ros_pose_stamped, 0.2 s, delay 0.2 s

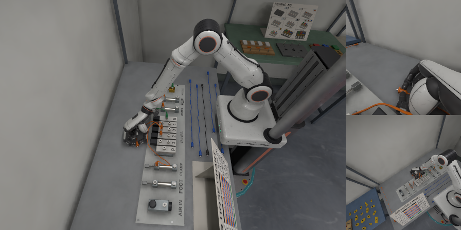R 631 174 -2, -15 52 -84, 96 29 0, 0, tips 25 52 153, 26 80 156, 9 62 93, -14 58 83, -30 59 75. Base. Camera 460 617 903, -2 -60 -80, -100 -5 6
pose: {position: {x: 0.6306, y: 0.1740, z: -0.0023}, orientation: {x: -0.573, y: -0.769, z: -0.170, w: 0.227}}
gripper: {position: 0.0000}
thumb: {thumb_x: 0.0250, thumb_y: 0.0520, thumb_z: 0.1533}
index: {index_x: 0.0264, index_y: 0.0795, index_z: 0.1561}
middle: {middle_x: 0.0091, middle_y: 0.0616, middle_z: 0.0926}
ring: {ring_x: -0.0136, ring_y: 0.0581, ring_z: 0.0825}
little: {little_x: -0.0304, little_y: 0.0586, little_z: 0.0747}
base: {forward: 0.0000, left: 0.0000, turn_left: 0.000}

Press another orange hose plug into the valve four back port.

pose: {position: {x: 0.6306, y: 0.1741, z: 0.0336}, orientation: {x: -0.566, y: -0.776, z: -0.170, w: 0.220}}
thumb: {thumb_x: 0.0267, thumb_y: 0.0631, thumb_z: 0.1494}
index: {index_x: 0.0284, index_y: 0.0686, index_z: 0.1502}
middle: {middle_x: 0.0091, middle_y: 0.0640, middle_z: 0.0886}
ring: {ring_x: -0.0149, ring_y: 0.0605, ring_z: 0.0795}
little: {little_x: -0.0304, little_y: 0.0596, little_z: 0.0717}
